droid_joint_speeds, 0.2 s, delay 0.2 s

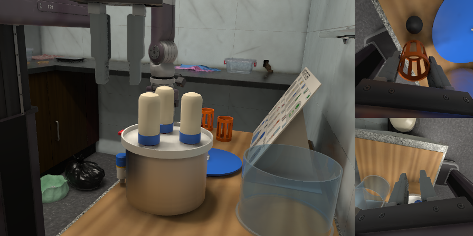R joints 26 39 19 82 0 39 -135, 470 -388 328, 0 -1 -100, -94 -33 0, 26. L joints -14 42 69 67 -8 1 -100, 340 121 97, 0 0 -100, 85 -53 0, 54. Torso joints 929. Base. Camera 636 -704 375, -28 92 -27, 95 30 4

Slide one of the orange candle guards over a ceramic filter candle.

[0.00, -0.11, 0.28, -0.20, 0.00, 0.04, 0.00, 0.73, -0.02, -0.52, -0.62, 1.06, 0.22, 0.07, -0.24, 0.47, 0.009, 0.000, 0.000, 0.00]
